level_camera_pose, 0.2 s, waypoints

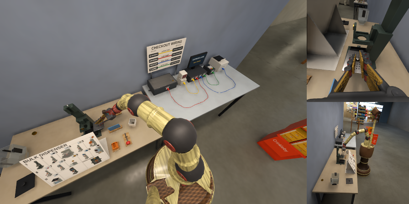R -482 850 368, -79 50 -36, -49 -16 86, 12. Base. Camera 1715, 0 82 58, 100 -1 0
R380712342421550464451484586012 B500500500

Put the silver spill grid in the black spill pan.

R378718341423550460447485583000
